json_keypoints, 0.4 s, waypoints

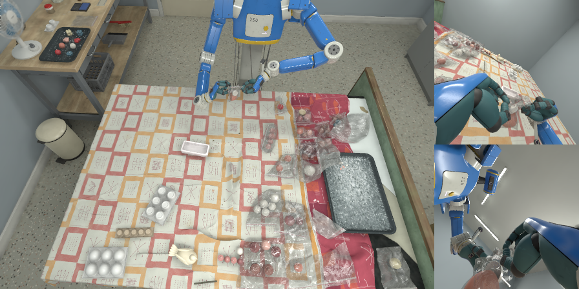R 482 -140 1026, -2 100 5, -12 -5 99, 0, tips 14 41 108, 20 50 109, 7 45 62. L 479 -86 1019, 1 -96 -30, -98 -7 20, 0, tips 12 -44 105, 19 -53 108, 6 -45 63. Base. Camera 1497 -142 2072, -51 -4 -86, -7 100 -1
{"right": {"points": [484.6, -259.5, 1019.7, 483.3, -139.2, 1016.0, 480.8, -140.2, 1035.9], "thumb": [14.2, 40.6, 107.6], "index": [19.5, 49.6, 108.9], "middle": [6.6, 45.0, 62.3]}, "left": {"points": [477.6, 28.7, 1054.6, 468.8, -86.6, 1021.1, 488.3, -85.2, 1017.2], "thumb": [12.0, -44.1, 105.3], "index": [19.0, -52.9, 108.5], "middle": [6.5, -45.4, 62.7]}, "base": [0.0, 0.0, 0.000]}

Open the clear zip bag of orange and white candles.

{"right": {"points": [484.9, -266.2, 1020.1, 484.1, -145.9, 1016.6, 481.6, -147.0, 1036.4], "thumb": [20.4, 61.7, 91.6], "index": [24.5, 30.6, 91.9], "middle": [6.6, 45.0, 62.8]}, "left": {"points": [478.6, 34.4, 1054.5, 470.6, -81.0, 1021.0, 490.1, -79.5, 1017.0], "thumb": [21.0, -62.1, 92.4], "index": [23.1, -35.3, 94.6], "middle": [6.5, -45.4, 62.8]}, "base": [0.1, 0.0, 0.000]}
